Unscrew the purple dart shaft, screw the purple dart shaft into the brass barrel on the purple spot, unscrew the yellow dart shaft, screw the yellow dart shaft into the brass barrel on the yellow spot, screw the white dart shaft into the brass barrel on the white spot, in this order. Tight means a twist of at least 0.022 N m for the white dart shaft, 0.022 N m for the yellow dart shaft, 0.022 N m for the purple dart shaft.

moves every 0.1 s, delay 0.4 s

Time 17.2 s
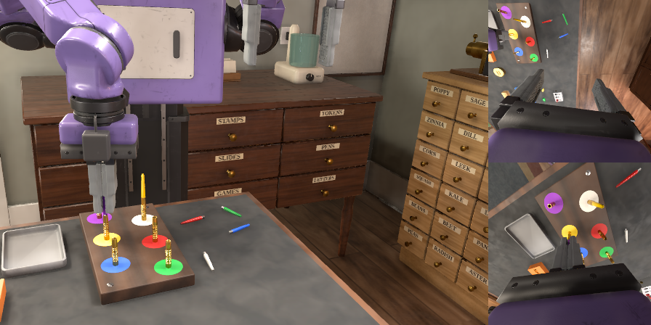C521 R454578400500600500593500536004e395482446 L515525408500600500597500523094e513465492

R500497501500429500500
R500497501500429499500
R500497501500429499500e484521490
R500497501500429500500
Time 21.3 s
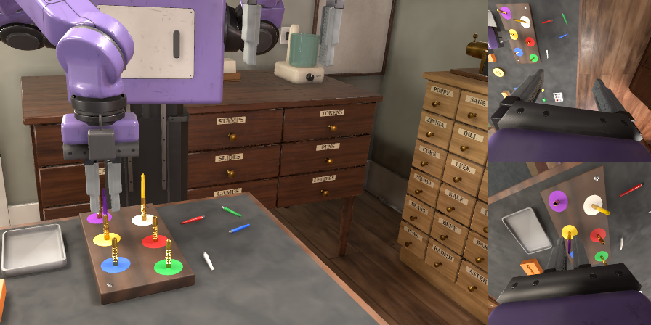C521 R454578400500600500600500507016e399480448 L515525408500600500597500523094e513465492

R500500500499571500500e523495518
R500499500500571500500
R499499500500557500484
R500500500500534500500
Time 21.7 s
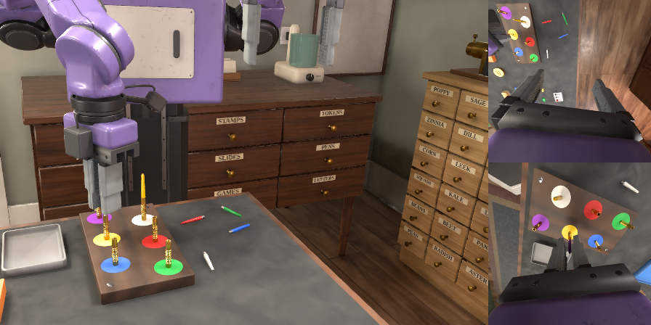C521 R454578400500600500567501426016e409477454 L515525408500600500597500523094e513465492

hold
hold
R500500501500486500500
R500500501500462500500
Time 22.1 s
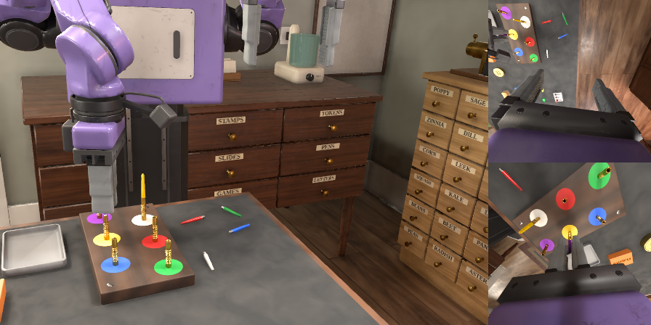C521 R454578400500600500494500400004e416476459 L515525408500600500597500523094e513465492

R500500501500441500500
R500500501501431500500e474503481
R500500501501429500500
R500500501501428500500
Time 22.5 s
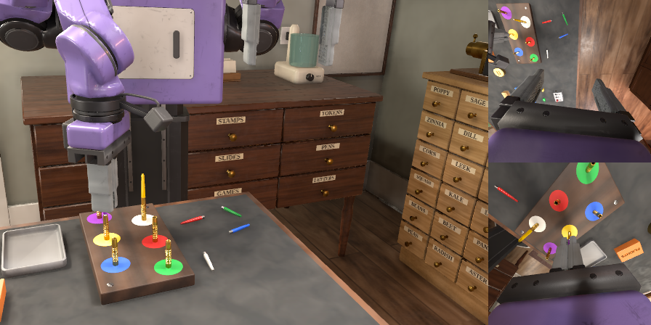C521 R454578400500600500492500400004e416476459 L515525408500600500597500523094e513465492

R500500501501428499500
R500500501501429500500e472513480
R500501501501429500500
R500501501501429500500
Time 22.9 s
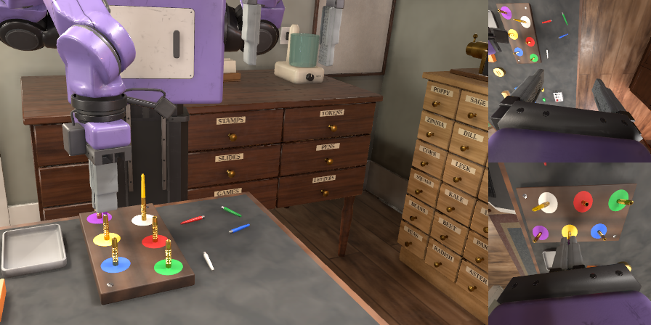C521 R454578400499600499573500431004e406477452 L515525408500600500597500523094e513465492

R500501501501429500500
R500501501501429500500e477519483
R500501501501429500500
R500501501501428500500
